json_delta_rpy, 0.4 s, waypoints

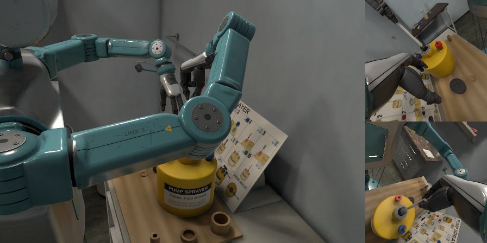R 473 41 375, -1 1 -100, -41 91 1, 0, tips 16 37 125, 16 58 125, 6 44 66. L 481 221 236, 0 0 -100, -16 99 0, 87, tips 15 4 124, 24 -97 126, 6 -98 125. Base. Camera 143 -644 696, 36 81 -47, 92 -39 5

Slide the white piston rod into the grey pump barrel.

{"right": {"position": {"x": -0.4, "y": -0.6, "z": -40.0}, "thumb": {"thumb_x": 0.6, "thumb_y": 5.8, "thumb_z": -2.2}, "index": {"index_x": 0.8, "index_y": -5.1, "index_z": -1.7}, "middle": {"middle_x": -0.1, "middle_y": -0.2, "middle_z": 0.5}}, "left": {"position": {"x": -12.4, "y": 7.9, "z": -7.9}, "rotation": {"roll": 0.0, "pitch": 0.0, "yaw": 9.5}, "thumb": {"thumb_x": -0.1, "thumb_y": 0.6, "thumb_z": 0.4}, "index": {"index_x": 0.0, "index_y": 0.0, "index_z": 0.1}, "middle": {"middle_x": 0.0, "middle_y": 0.1, "middle_z": 0.1}}, "base": {"forward": 0.1, "left": 0.0, "turn_left": 0.0}}
